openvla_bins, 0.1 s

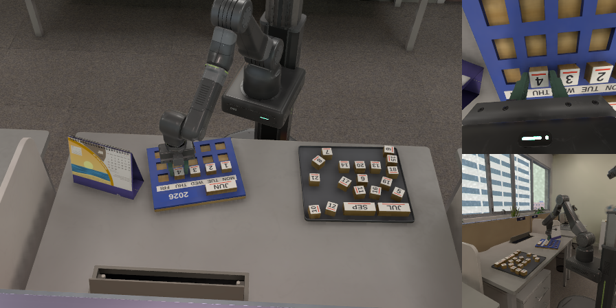R -174 57 1823, -1 66 75, 98 -14 13, 37. Base. Camera 1448, 1 -66 -75

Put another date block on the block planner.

130 124 122 128 128 127 87 128 128 128
